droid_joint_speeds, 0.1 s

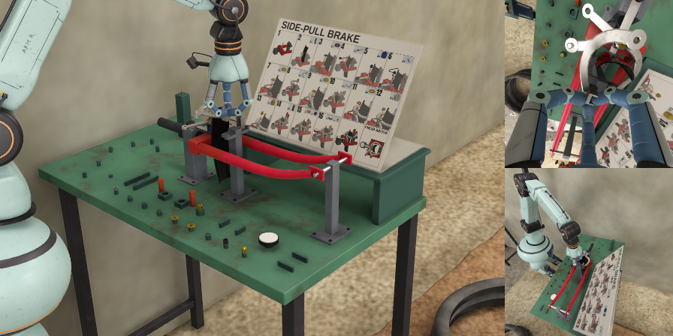R joints 36 20 92 7 63 -16, 397 -287 217, -2 3 -100, 92 -39 -3, 4, tips 0 -12 131, 10 7 132, -5 2 131. Torso joints 245. Base. Camera -912 -1121 826, 78 46 -43, 50 -87 -3

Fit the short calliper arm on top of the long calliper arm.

[0.00, 0.00, 0.02, 0.00, -0.02, -0.01, 1.00, 0.000, 0.000, 0.000, 0.000, 0.000, 0.000, 0.000, 0.000, 0.000, 0.000, 0.000, 0.000, 0.00]
